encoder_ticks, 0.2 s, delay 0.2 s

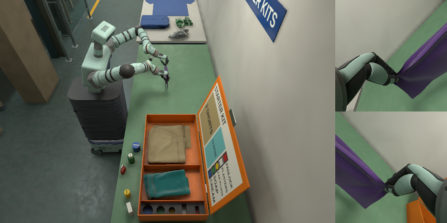R joints 132 54 -115 113 72 -67 123, 595 -93 166, 26 0 -97, 97 1 26, 0, tips 12 34 104, 18 42 106, 3 40 104. L joints 100 62 -76 116 72 -91 112, 592 122 165, 26 1 -96, -96 -1 -26, 0, tips 13 -30 105, 14 -42 105, 4 -41 104. Torso joints 162. Base. Camera 567 -1395 1238, 2 67 -74, 100 -2 0
3550,2663,745,3331,2864,1284,3443,0,12,34,104,18,42,106,3,40,104,3182,2754,1187,3371,2869,1008,3326,0,13,-30,105,14,-42,105,4,-41,104,162,0,0,2048

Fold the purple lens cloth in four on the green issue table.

3552,2660,745,3331,2867,1282,3444,0,20,73,77,14,14,87,4,27,96,3180,2758,1188,3373,2868,1010,3325,0,14,-51,98,17,-29,100,4,-37,102,162,4,-46,2049
